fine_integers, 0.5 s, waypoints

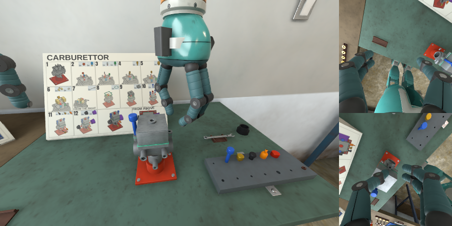R 393 -61 176, 1 0 -100, -80 -60 -1, 28, tips 0 -23 146, 12 22 147, -12 22 147. L 369 239 221, 0 -1 -100, 35 -94 1, 95, tips 0 56 146, 12 -55 147, -12 -56 147. Base. Head -9 29. Camera 198 -14 283, 87 -13 -48, -15 -99 0
39261,-6056,17639,-28030,14079,-112,2827,0,-2326,14602,1151,2234,14654,-1152,2187,14676,36947,23881,22072,30815,5588,49,9458,0,5625,14581,1152,-5534,14664,-1152,-5551,14670,0,0,0,-1498,4999

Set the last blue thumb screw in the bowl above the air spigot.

38746,-10227,16035,-31237,2342,-59,2831,0,-2331,14596,1152,2246,14648,-1151,2199,14670,36946,23878,22068,30819,5588,49,9461,0,5636,14580,1152,-5518,14678,-1151,-5586,14660,0,1,0,-1472,4990
